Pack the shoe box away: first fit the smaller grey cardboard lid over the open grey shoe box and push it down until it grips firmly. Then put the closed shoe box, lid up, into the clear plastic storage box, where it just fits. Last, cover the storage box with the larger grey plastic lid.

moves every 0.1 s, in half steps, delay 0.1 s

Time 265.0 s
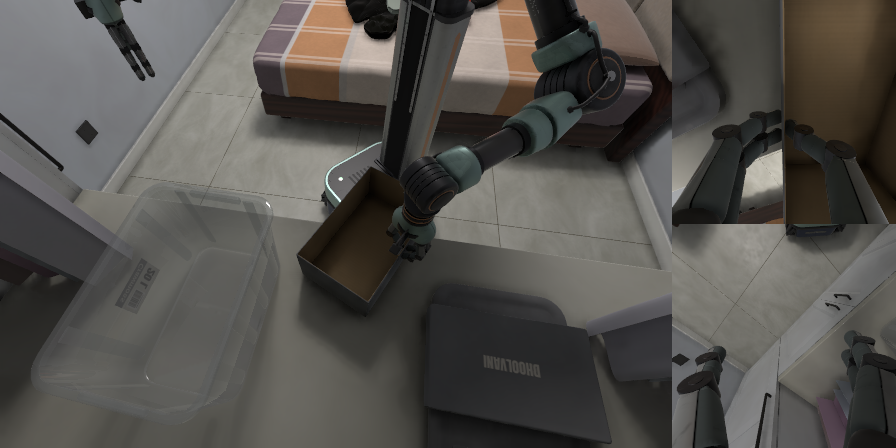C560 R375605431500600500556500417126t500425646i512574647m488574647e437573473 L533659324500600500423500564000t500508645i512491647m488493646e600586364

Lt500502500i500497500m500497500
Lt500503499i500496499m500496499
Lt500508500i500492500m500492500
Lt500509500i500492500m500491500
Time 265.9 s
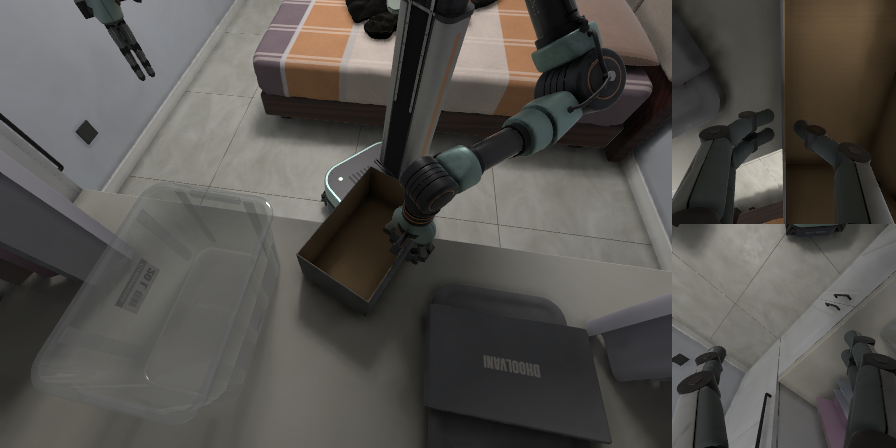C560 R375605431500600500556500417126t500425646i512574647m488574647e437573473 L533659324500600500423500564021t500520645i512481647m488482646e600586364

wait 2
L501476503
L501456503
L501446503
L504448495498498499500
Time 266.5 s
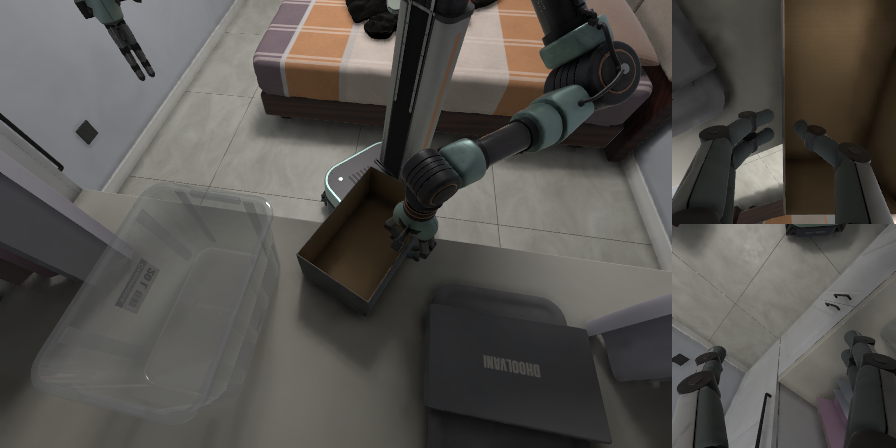C560 R375605431500600500556500417126t500425646i512574647m488574647e437573473 L533654324500600500423500564021t500520645i512481647m488482646e602583361

L510456463493492501500
L520466428486484502500
L525482408482478505500
L529494403481478509500
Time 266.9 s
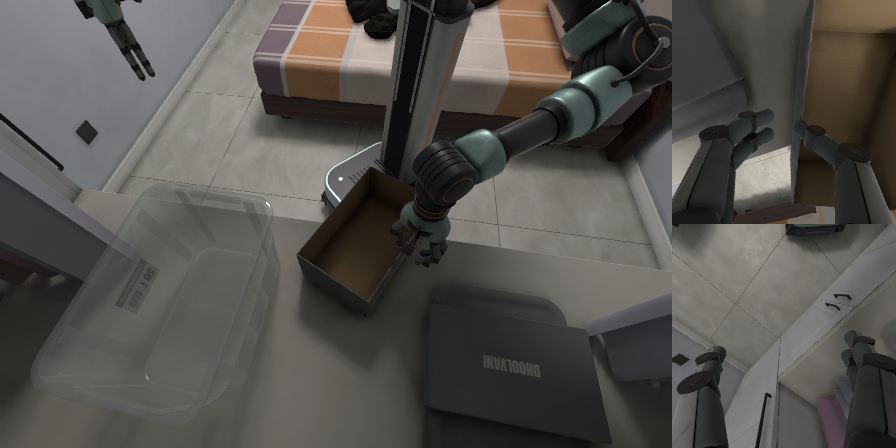C560 R375605431500600500556500417126t500425646i512574647m488574647e437573473 L535646313499600493419503558021t500520645i512481647m488482646e604571355

L533508405480478511500
L535516408479478512500
L536524411479478512500
L540526413479480512500
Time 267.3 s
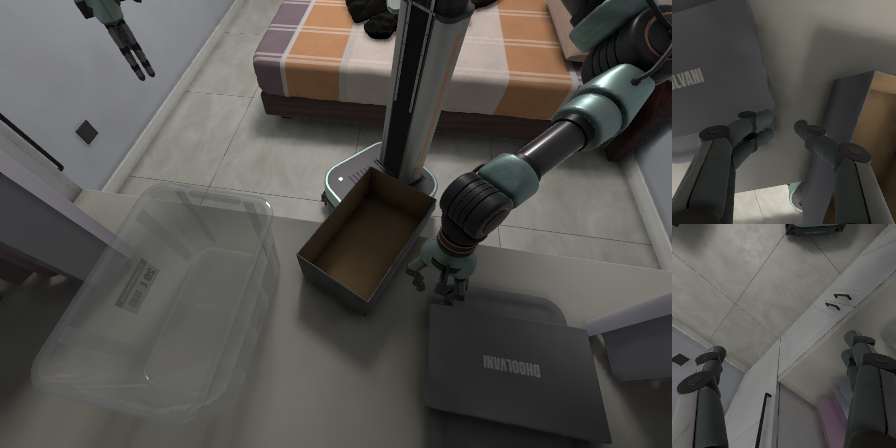C560 R375605431500600500556500417126t500425646i512574647m488574647e437573473 L541648293494598480410503544021t500520645i512481647m488482646e605567353

L541526411477480512500
L541522411477478512500
L540516413477476512500
L541512411477476512500
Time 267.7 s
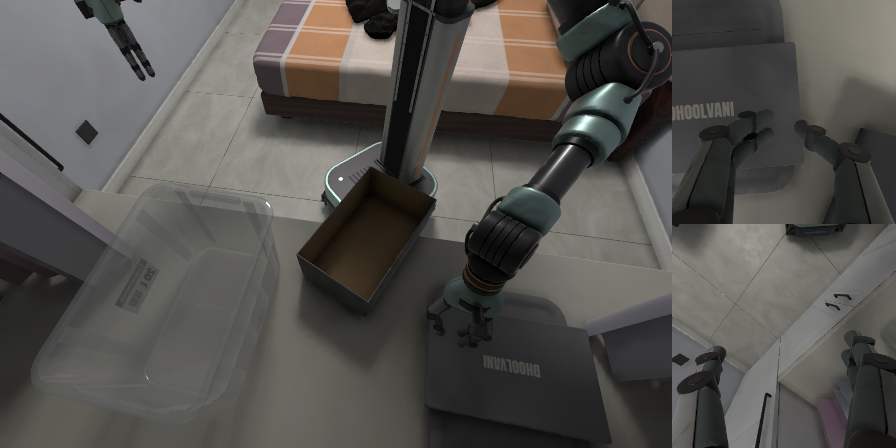C560 R375605431500600500556500417126t500425646i512574647m488574647e437573473 L549654274490593464404501529021t500520645i512481647m488482646e602573354

L542510414475476511500
L541508420477478512500
L528504449483486508500
hold
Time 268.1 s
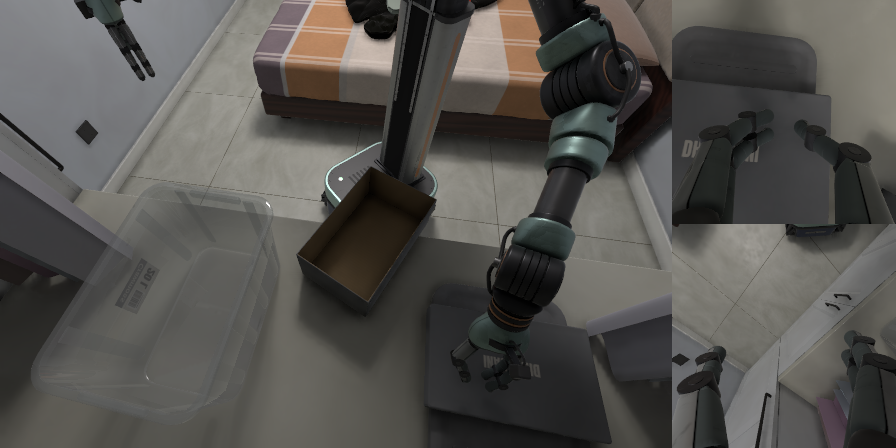C560 R375605431500600500556500417126t500425646i512574647m488574647e437573473 L558656256490586450401496514021t500520645i512481647m488482646e596579354

hold
hold
hold
L501498503
L502510501
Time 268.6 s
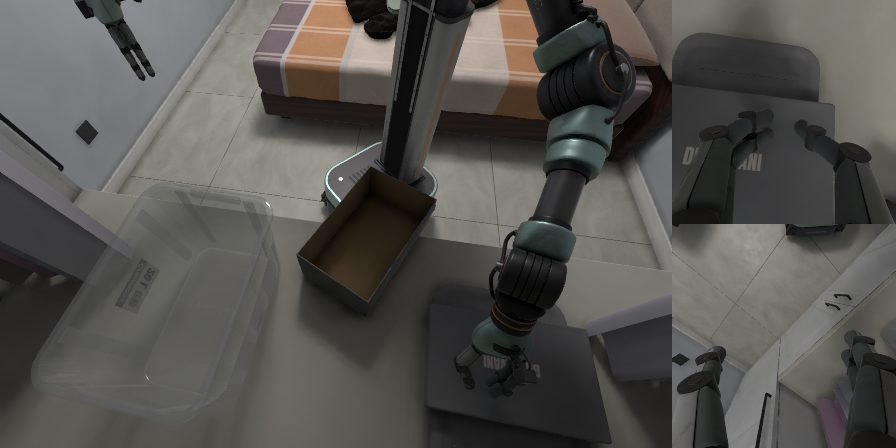C560 R375605431500600500556500417126t500425646i512574647m488574647e437573473 L558656255490585448401496513021t500520645i512481647m488482646e594580354

L502532501
L499542502
L498534504
L501520503
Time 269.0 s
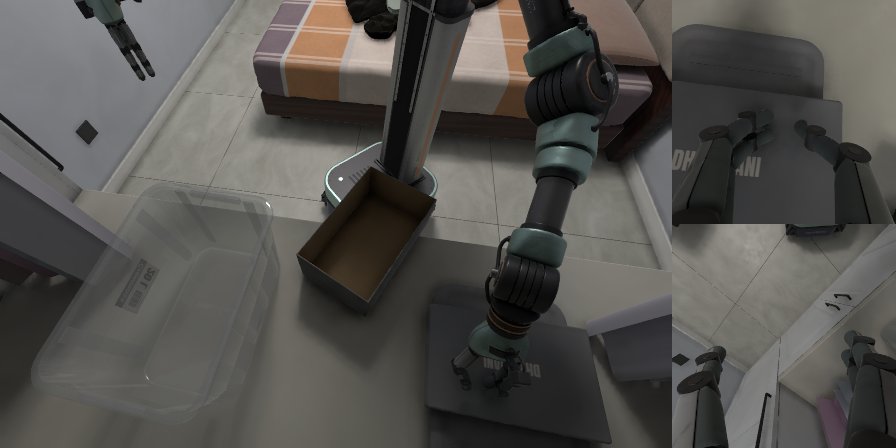C560 R375605431500600500556500417126t500425646i512574647m488574647e437573473 L558662255490585448401496513021t500520645i512481647m488482646e590583355

Lm500499501
hold
Lm500497502
Lm500496503
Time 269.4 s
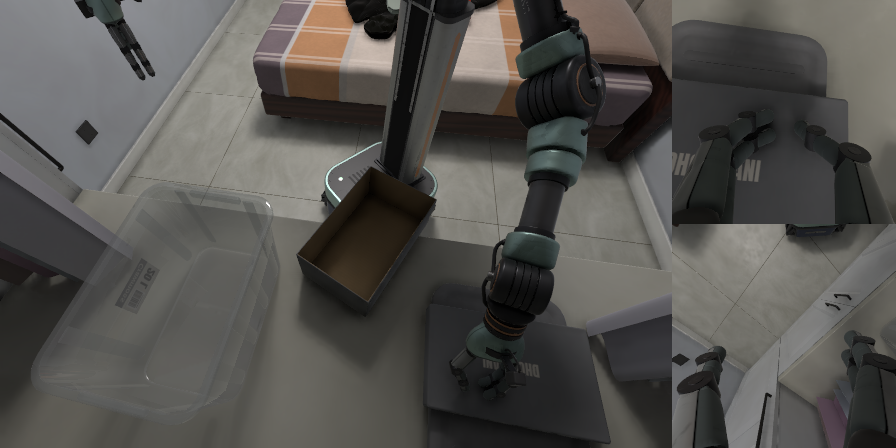C560 R375605431500600500556500417126t500425646i512574647m488574647e437573473 L558664255490584447401496513020t500520645i512481647m488484645e588585355

L501506512m500495503
L502504525m500494503
L505506537
L506506549m500494502
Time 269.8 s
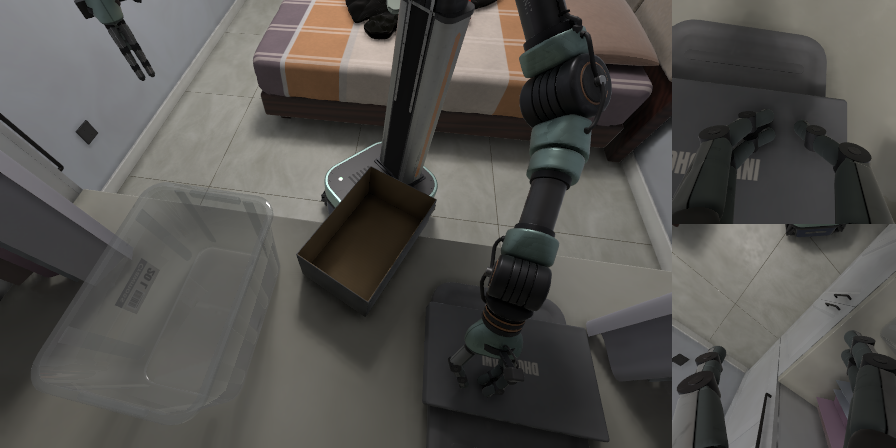C560 R374605431500600500556500417126t500425646i512574647m488574647e437573473 L558664257490584447401497514021t500520645i512481647m488483646e590584356

L507508556
L506508558m500494502
L506508558
L506508558
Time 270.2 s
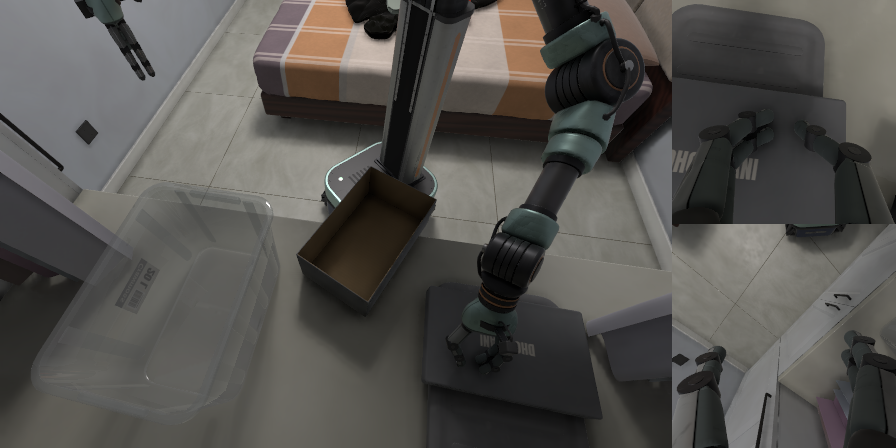C560 R375605431500600500556500417126t500425646i512574647m488574647e437573473 L559663266490584447401497514022t500520645i512481647m488481646e600581359

L505512557m500495502
L506518553504498502500
L506520549
L507518543
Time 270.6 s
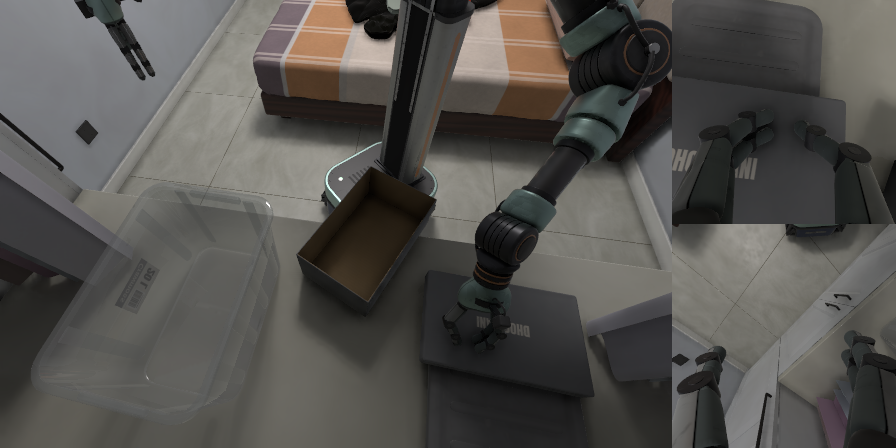C560 R375605431500600500556500417126t500425646i512574647m488574647e437573473 L559664276490584446401497514022t500520645i512481647m488481646e608575360

L504500526m500499501
L503484512m500500501
L500478504
Lm500502499
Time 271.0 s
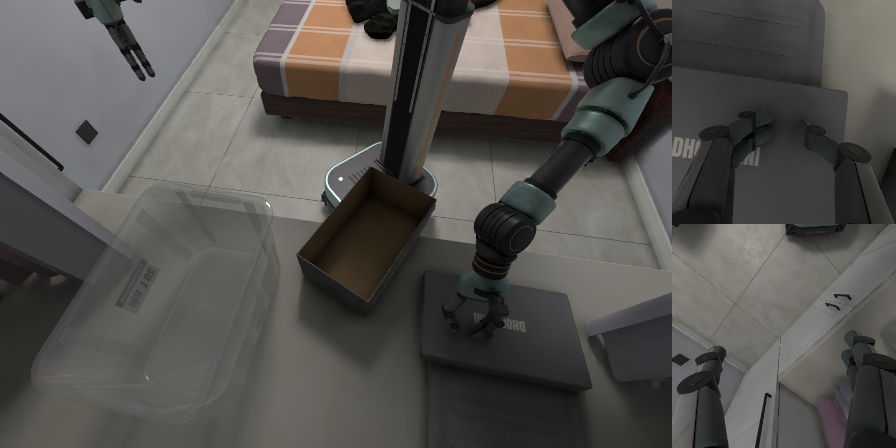C560 R375605431500600500556500417126t500425646i512574647m488574647e437573473 L560664280490585448401496513023t500520645i512481647m488478648e611571360

Lm500502499
Lm500502499
hold
L492486488
L475468464497502497500
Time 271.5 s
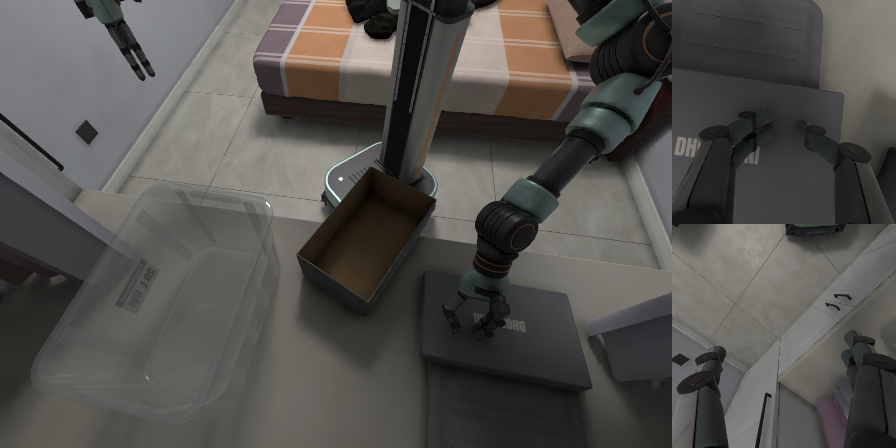C560 R375605431500600500556500417126t500425646i512574647m488574647e437573473 L560663280490585448401496513022t500520645i512481647m488480647e611569359

L461464447498504495500
L458476439
L460494438501504498500
L462502439501506498500
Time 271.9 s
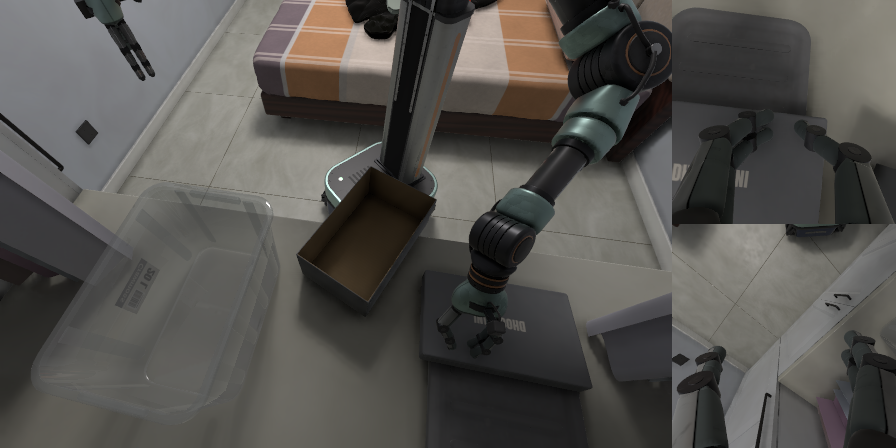C560 R375605431500600500556500417126t500425646i512574647m488574647e437573473 L553658270491585448401498515022t500520645i512481647m488480647e604576358

L462506443502506496500
L462508449503508497500
L468506463503508497500
L485500484
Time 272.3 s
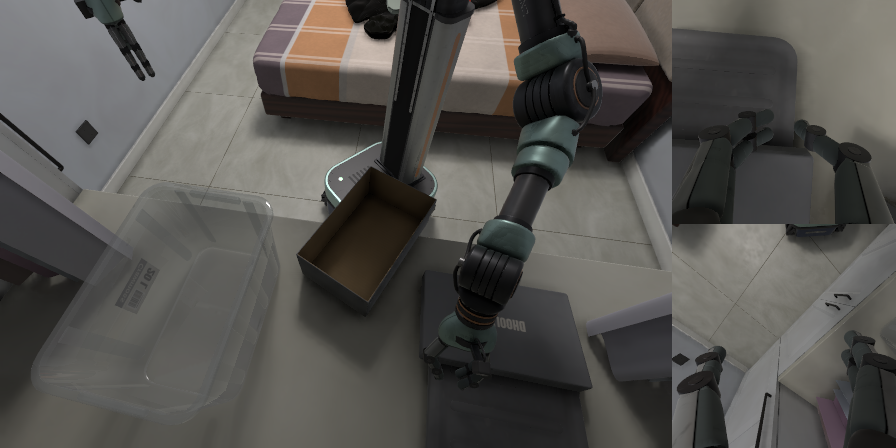C560 R375605431500600500556500417126t500425646i512574647m488574647e437573473 L545660258490586450402499519022t500520645i512481647m488481647e585586355

hold
hold
hold
L499496502
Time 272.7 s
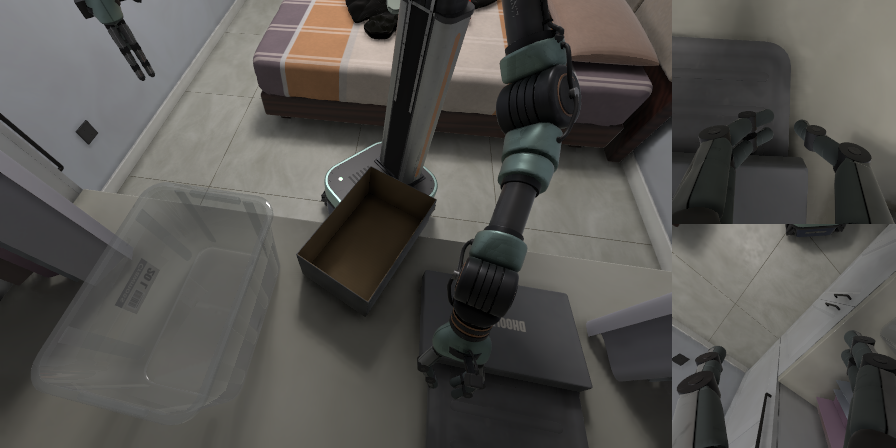C560 R375605431500600500556500417126t500425646i512574647m488574647e437573473 L543660255490587451402500521022t500520645i512481647m488481647e580587354

L499500502
L502514505
L506528507
L504538506
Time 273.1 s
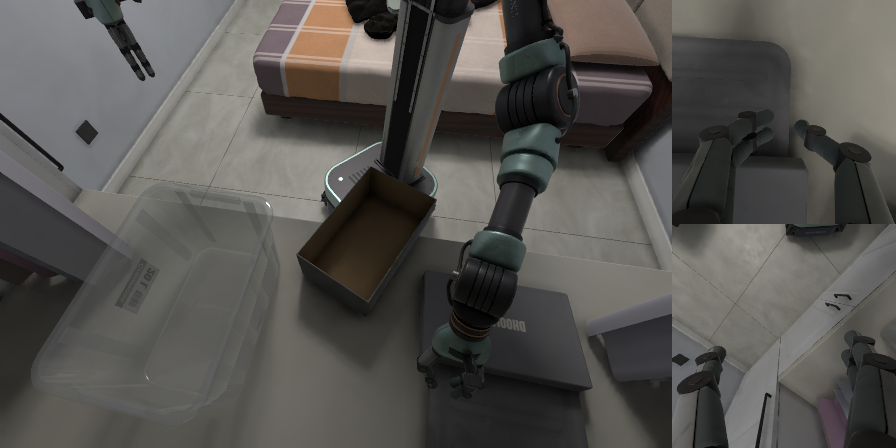C560 R375605431500600500556500417126t500425646i512574647m488574647e437573473 L542661255490587451402500521022t500520645i512481647m488481647e579587354

L502538505
L500532509
L502522514
L504510526
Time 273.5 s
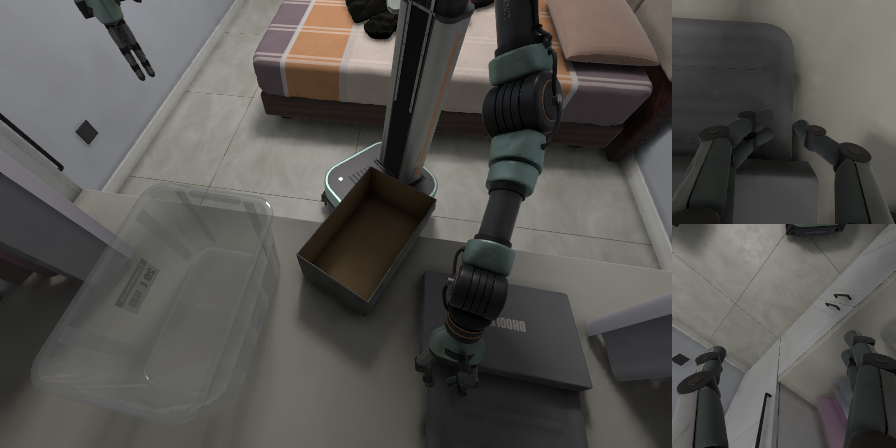C560 R375605431500600500556500417126t500425646i512574647m488574647e437573473 L543670256490587451402500521022t500520645i512481647m488481647e575589355

L505502537500498500500
L501496551503494499500
L497496560504492500500
L495498564506492501500
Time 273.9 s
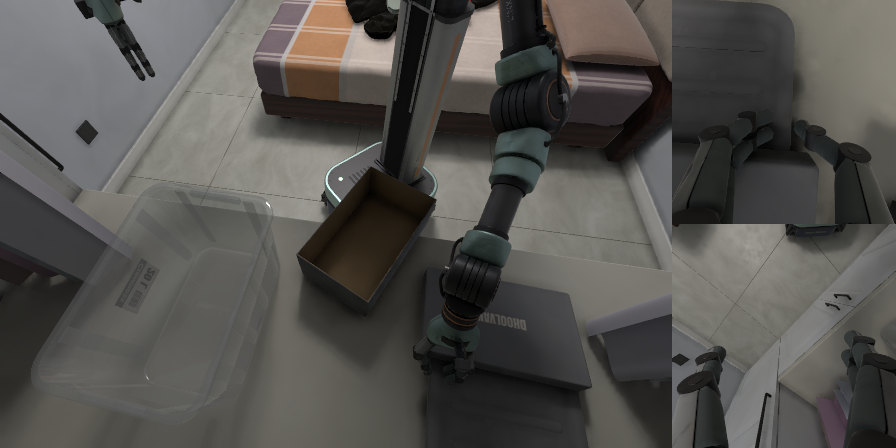C560 R375605431500600500556500417126t500425646i512574647m488574647e437573473 L544671263491587452402500519022t500520645i512481647m488481647e582591359

L499498565507492499500
L500498566507492499500
L504496563505492498500
L506498564506492501500
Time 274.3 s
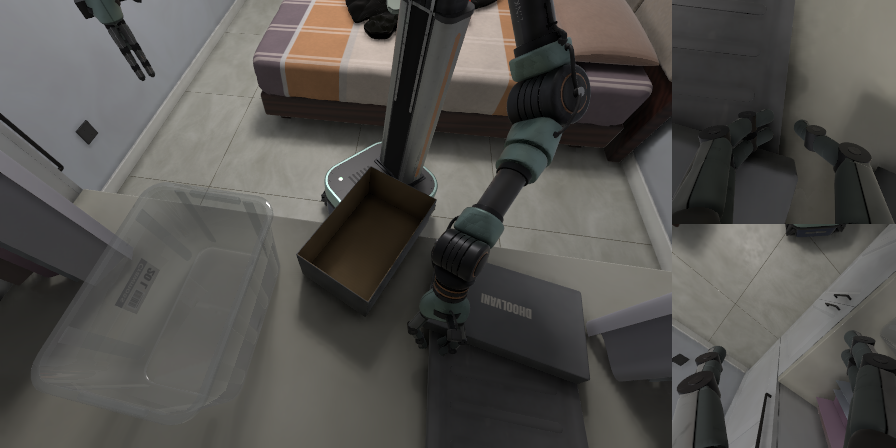C560 R375605431500600500556500417126t500425646i512574647m488574647e437573473 L543671276494589455401500514022t500520645i512481647m488481647e591592363

L508498565506492501500
L513498563506492501500
L513498559507492499500
L508498539
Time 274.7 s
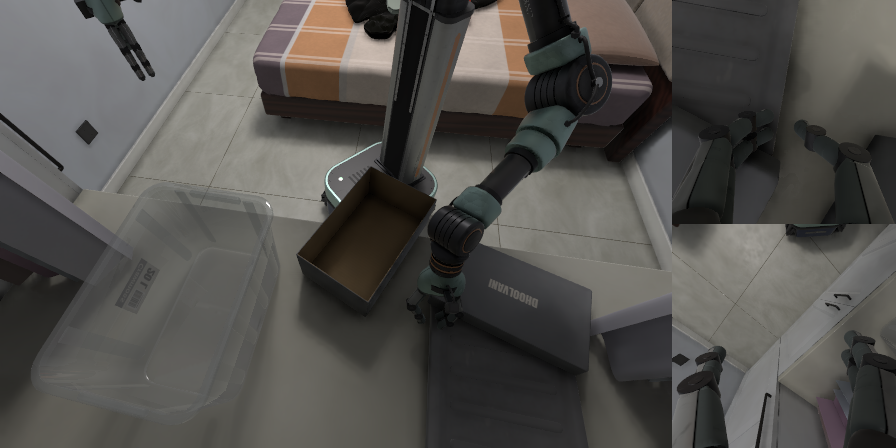C560 R375605431500600500556500417126t500425646i512574647m488574647e437573473 L545671289497591458400500508022t500520645i512481647m488481647e599589366

hold
hold
hold
L508496521502498501500
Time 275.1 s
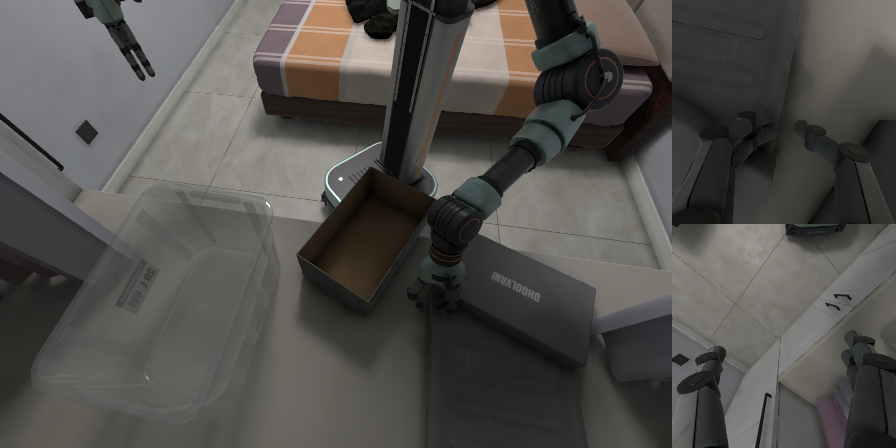C560 R375605431500600500556500417126t500425646i512574647m488574647e437573473 L546672294498592460400500506022t500520645i512481647m488481647e602588367

L516496542504494502500
L522498554504494500500
L522498552504494500500
L523498550504494500500
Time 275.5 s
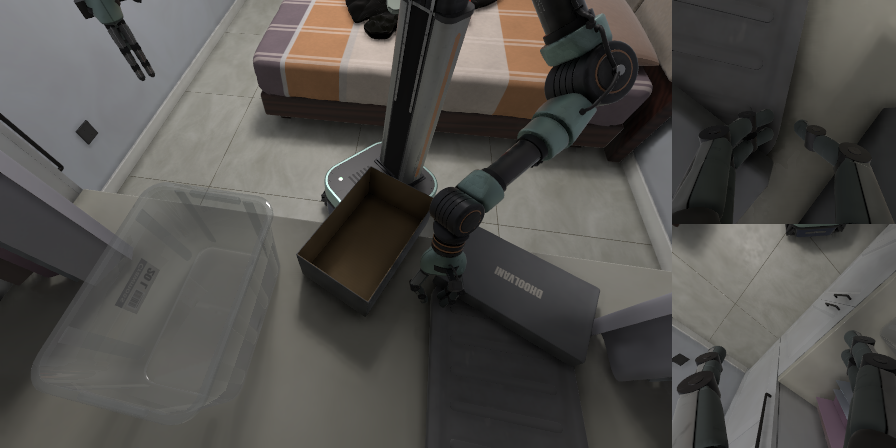C560 R375605431500600500556500417126t500425646i512574647m488574647e437573473 L549672300499592462400500503022t500520645i512481647m488481647e607585368

L524498548506492501500
L525500547506492501500
L524500544504494500500
L522502539504494500500
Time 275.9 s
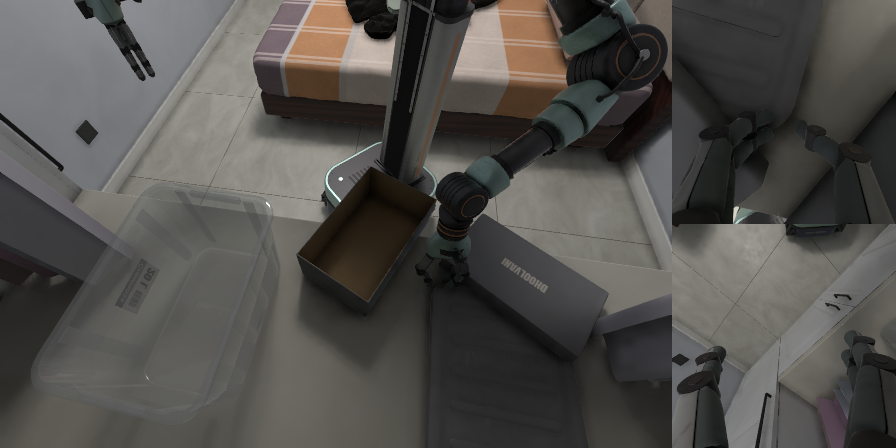C560 R375605431500600500556500417126t500425646i512574647m488574647e437573473 L553672310501594465400500498022t500520645i512481647m488481647e612579367

L521504532504494500500
L518504528504496500500
L517502525503496499500
L509490515
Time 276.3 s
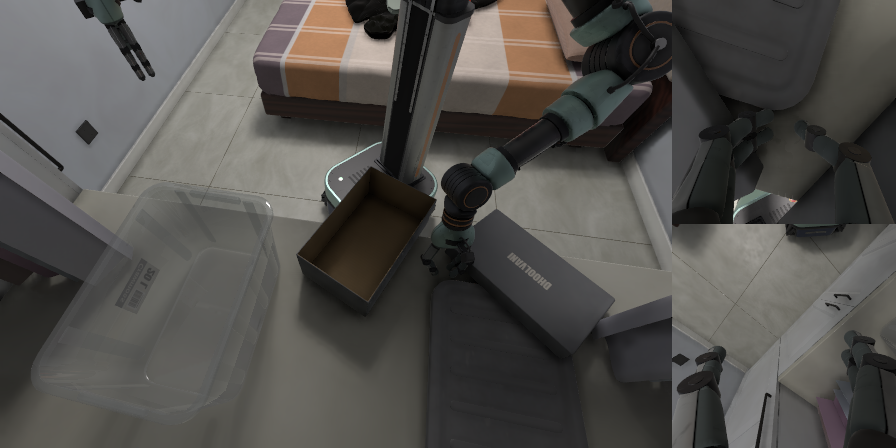C560 R375605431500600500556500417126t500425646i512574647m488574647e437573473 L558673317502595468400500494022t500520645i512481647m488481647e616575367

L499480506
L496482500
L497492501502500501500
hold
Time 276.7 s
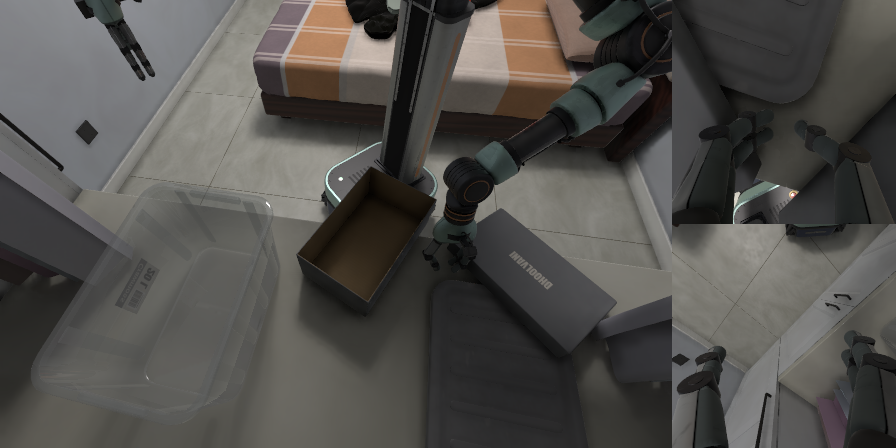C560 R375605431500600500556500417126t500425646i512574647m488574647e437573473 L558671318503595469400500493022t500520645i512481647m488481647e616571365

hold
L502476501t500504500i500496500m500496500
L499460502502498501500t500513500i500487500m500488500
L489468504513492506500t500516500i500484500m500484500
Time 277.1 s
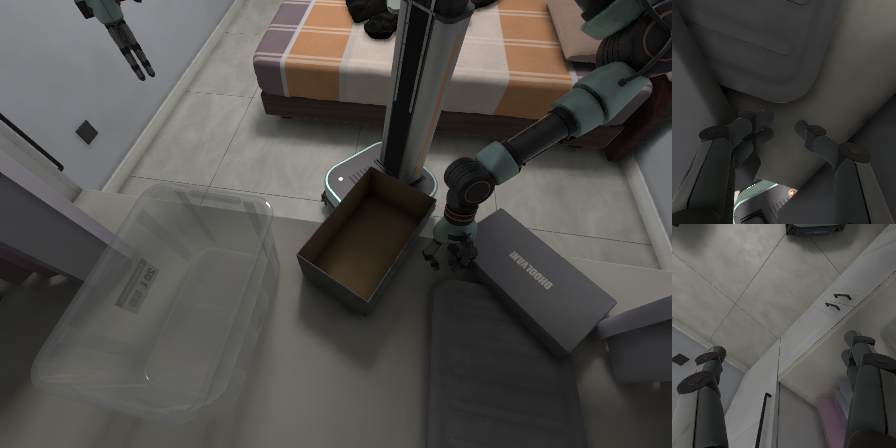C560 R375605431500600500556500417126t500425646i512574647m488574647e437573473 L558670318502595469400500492023t500521645i512480647m488480647e616568363

L481488507524486511500t500513500i500487500
L480494504529482513500
L482494505531482514500
L486492502530480516500
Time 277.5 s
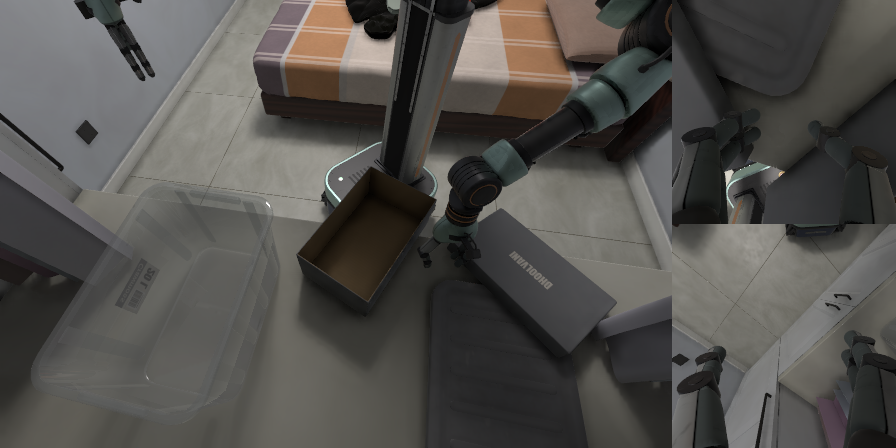C560 R375605431500600500556500417126t500425646i512574647m488574647e437573473 L555666319499598483401496484053t500536645i512465647m488465647e613560356

L490490502530480516500
L495488502528480515500
L498488504528480515500
L500486504528478515500
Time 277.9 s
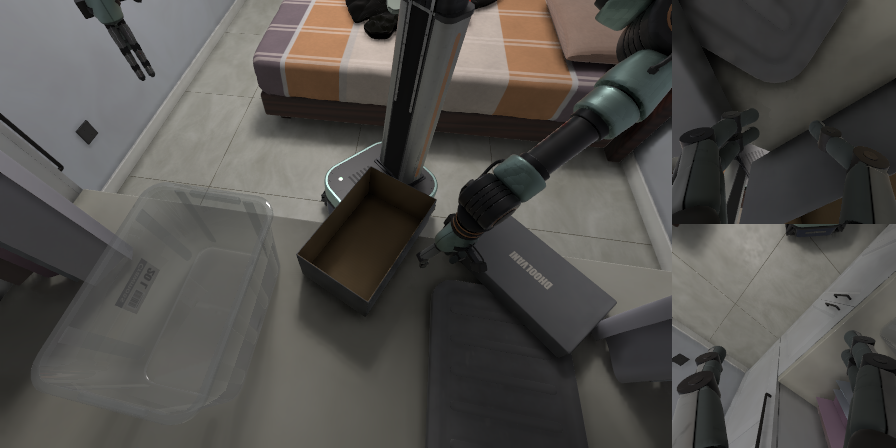C560 R375605431500600500556500417126t500425646i512574647m488574647e437573473 L552665319489599503406490469055t500537645i512465647m488464647e611559354

L503484503528476515500
L505484504527476517500
L505484502527478517500
L507484503525478518500
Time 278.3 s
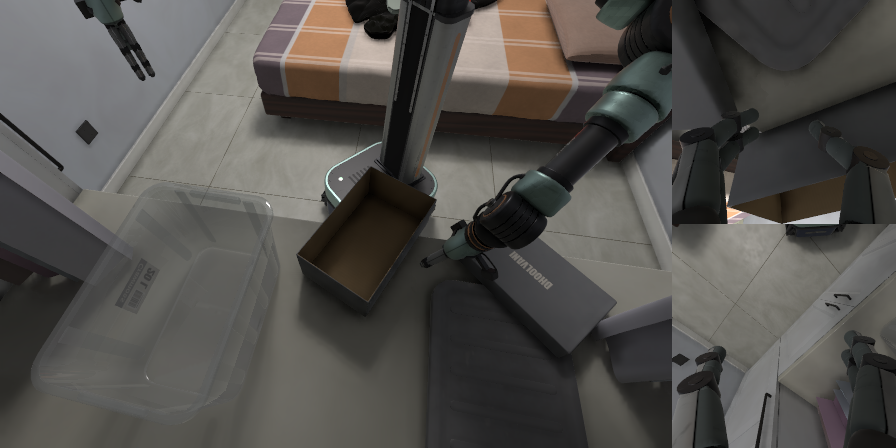C560 R375605431500600500556500417126t500425646i512574647m488574647e437573473 L552662320476595520413488451055t500537645i512465647m488464647e611558353

L506482505524476520500
L508482506524476520500
L506482505524476520500
L506480505523476522500
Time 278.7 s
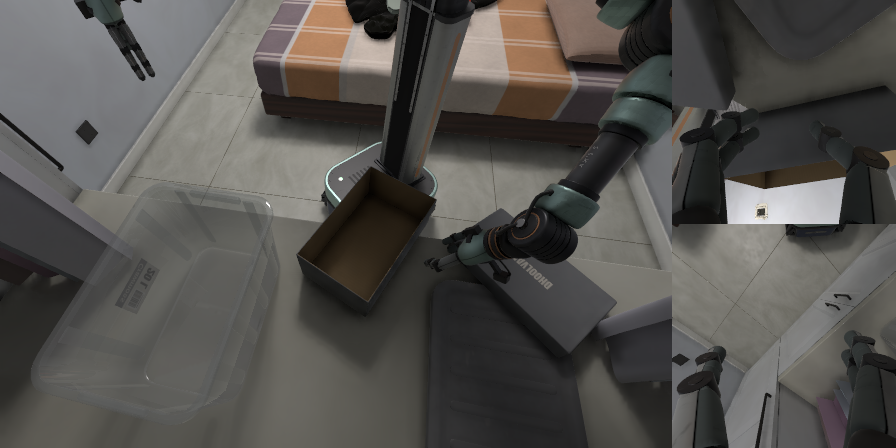C560 R375605431500600500556500417126t500425646i512574647m488574647e437573473 L553659320460586531424488436055t500537645i512464647m488464647e611558354

L508480506520476523500
L510482507520476524500
L509482509520476524500
L509482509520476524500
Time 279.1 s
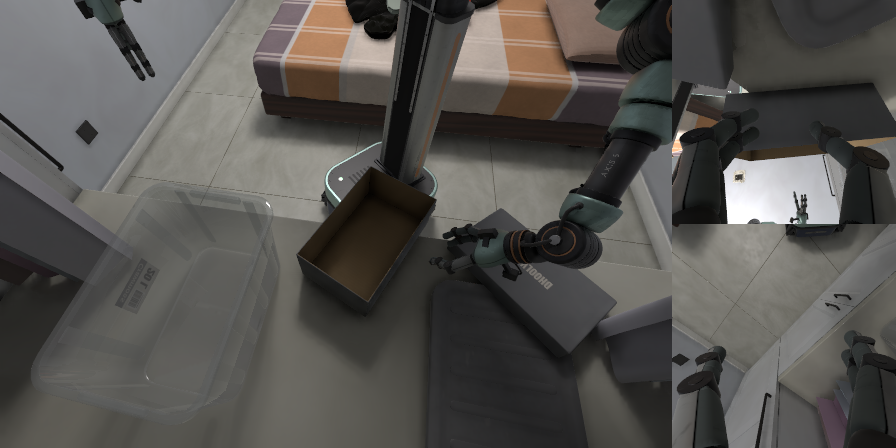C560 R375605431500600500556500417126t500425646i512574647m488574647e437573473 L554656321442573535439488422055t500537645i512464647m488464647e613560356

L508482510518476524500
L510482511517476525500
L511484514516476527500
L511484514516476527500
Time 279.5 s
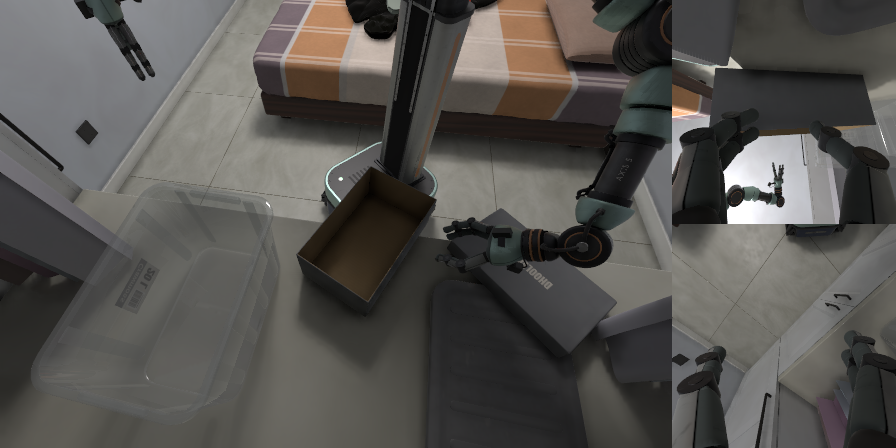C560 R375605431500600500556500417126t500425646i512574647m488574647e437573473 L555652322424557532455490411055t500537645i512464647m488464647e615563359

L511484514514476526500
L511484514514476526500
L512484517514476526500
L511484518514476526500
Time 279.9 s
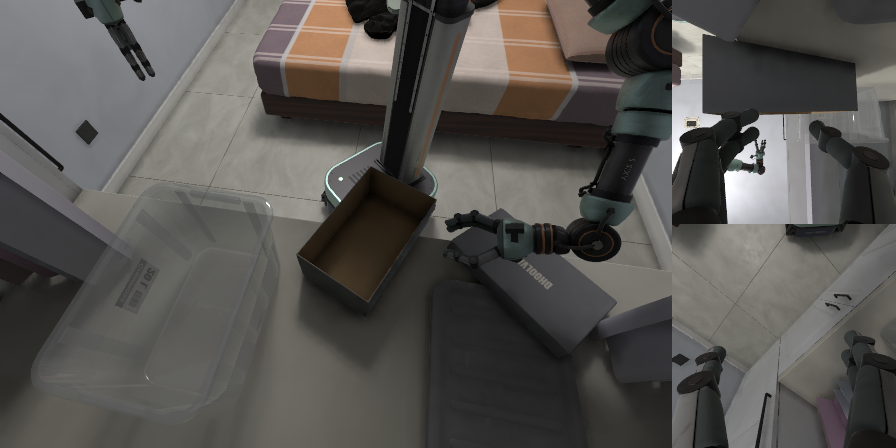C560 R375605431500600500556500417126t500425646i512574647m488574647e437573473 L557649324411539522473493404055t500537645i512464647m488464647e618567364

L513484519514476526500
L513484519513476528500
L515484520513474528500
L515486520513474528500
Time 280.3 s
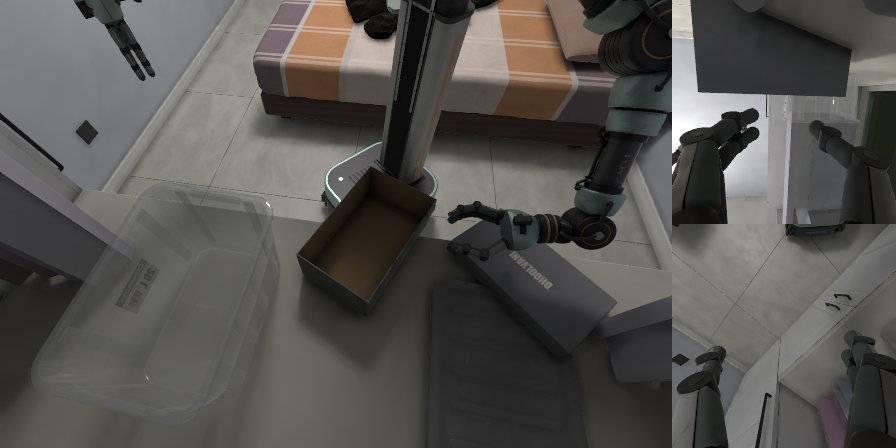C560 R375605431500600500556500417126t500425646i512574647m488574647e437573473 L560645327402519509491500400055t500537645i512464647m488464647e620572371

L514486522513476528500
L514486522512476527500
L514486522512476527500
L516486523512476527500
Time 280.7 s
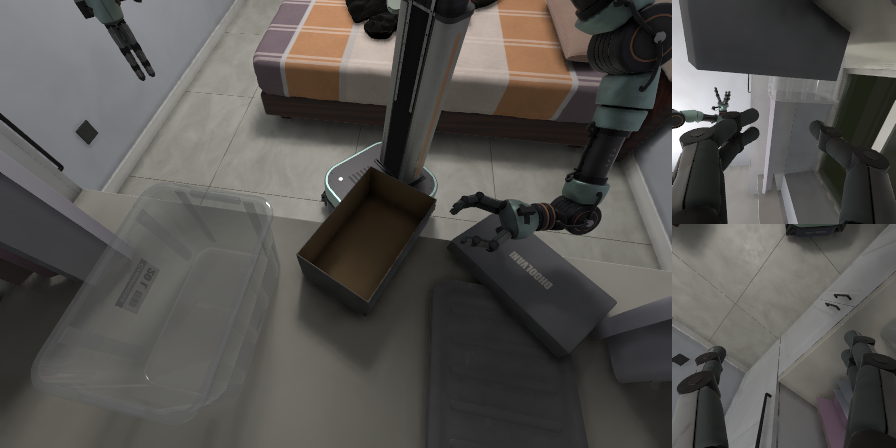C560 R375605431500600500556500417126t500425646i512574647m488574647e437573473 L563643330400500492508509401055t500537645i512464647m488464647e623576379

L515486525513476528500
L515486525512476527500
L514486522512476527500
L514488522511476529500
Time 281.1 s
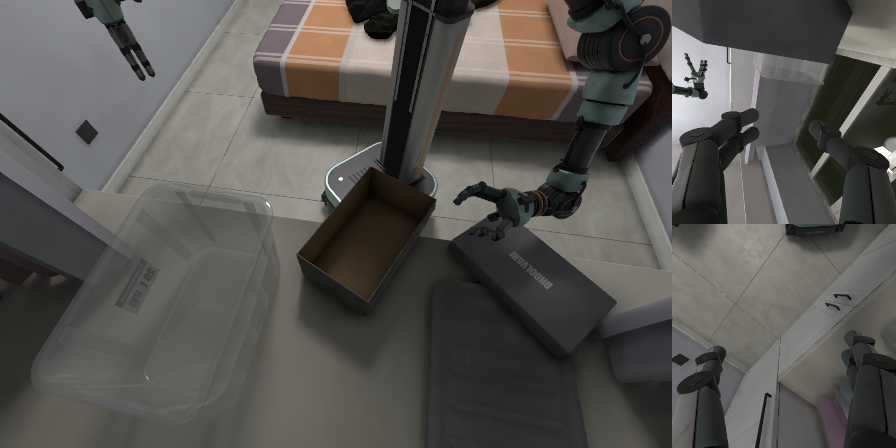C560 R375605431500600500556500417126t500425646i512574647m488574647e437573473 L566640334405482474522521405055t500537645i512464647m488464647e624580388

L516488523511476529500
L516488523511476529500
L516490523512476527500
L515490525512476527500
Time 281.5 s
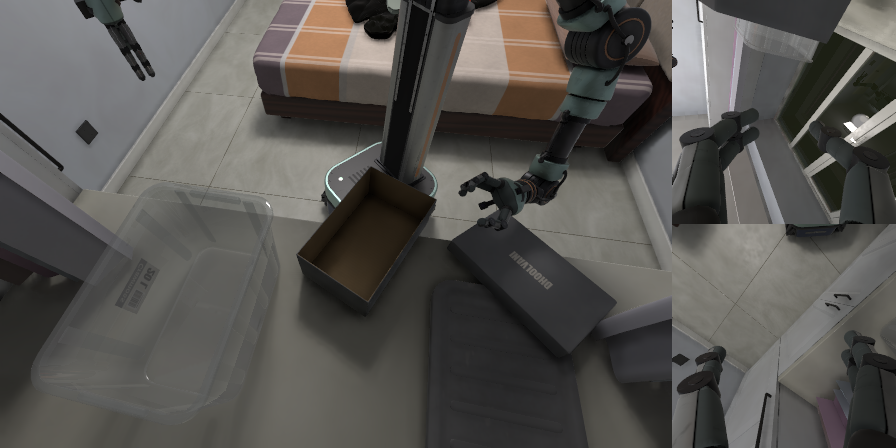C560 R375605431500600500556500417126t500425646i512574647m488574647e437573473 L569637338416467456533534412055t500537645i512464647m488464647e625585397

L518492524512476527500
L518492524511476529500
L516492523511476529500
L516494523511476529500
